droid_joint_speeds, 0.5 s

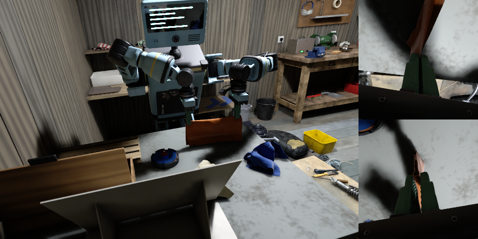R joints 155 10 -122 95 -54 66 159, 486 -24 134, 0 0 -100, -100 2 0, 9. L joints 133 45 -95 105 -79 92 -32, 499 212 133, -1 0 -100, -100 4 1, 2. Torso joints 361. Base. Camera 1360 -221 558, -90 16 -42, 20 98 -7

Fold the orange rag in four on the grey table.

[-0.08, -0.03, -0.02, -0.12, -0.03, 0.01, -0.08, 0.96, -0.06, -0.03, -0.01, -0.10, -0.06, -0.05, -0.07, 0.99, 0.000, 0.000, 0.000, 0.000]
